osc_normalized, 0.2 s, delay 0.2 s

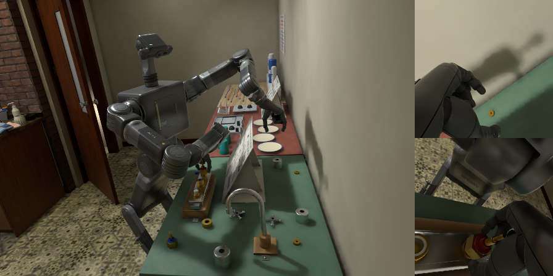R 197 45 108, 0 0 -100, -100 4 0, 29, tips 15 17 124, 15 77 126, 6 44 79, -10 41 66, -22 39 60. L 498 204 292, 0 0 -100, -92 -40 0, 35, tips 15 -13 125, 15 -81 126, 6 -43 74, -10 -40 66, -21 -39 59. Base. Camera 978 -911 747, -57 74 -36, 81 57 -11

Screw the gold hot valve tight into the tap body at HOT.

[0.004, -0.003, 0.001, -0.003, -0.006, 0.603, 0.41, 0.000, 0.000, 0.000, 0.000, 0.000, 0.000, 0.000, 0.000, 0.000, 0.000, 0.000, 0.000, 0.000, 0.000, 0.000, 0.000, 0.000, 0.000, 0.000, 0.000, 0.000, 0.28, 0.000, 0.000, 0.000, 0.000, 0.000, 0.000, 0.000, 0.000, 0.000, 0.000, 0.000, 0.000, 0.000, 0.000, 0.000, 0.000, 0.000, 0.000]
